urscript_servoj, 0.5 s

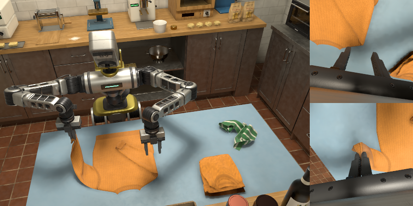R joints 117 60 -102 125 -73 92 -112, 345 -223 976, 0 0 -100, 8 100 0, 4. L joints 98 37 -89 92 -90 90 -125, 507 158 961, 15 -1 -99, 0 100 -1, 51. Torso joints 346. Base. Camera 1356 33 1932, -78 13 -62, 18 98 -2
servoj([2.0348, 1.0531, -1.7813, 2.1780, -1.2725, 1.6037, -1.9529]) # right
rq_move(246) # right
servoj([1.7168, 0.6430, -1.5538, 1.6044, -1.5698, 1.5789, -2.1770]) # left
rq_move(137) # left
set_torso([0.346])
set_base([0.000, 0.000, 0.0000])

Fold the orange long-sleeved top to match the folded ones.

servoj([2.0293, 0.9499, -1.7395, 2.1703, -1.2318, 1.5940, -1.9558]) # right
rq_move(254) # right
servoj([1.7173, 0.6434, -1.5534, 1.6076, -1.5707, 1.5783, -2.1747]) # left
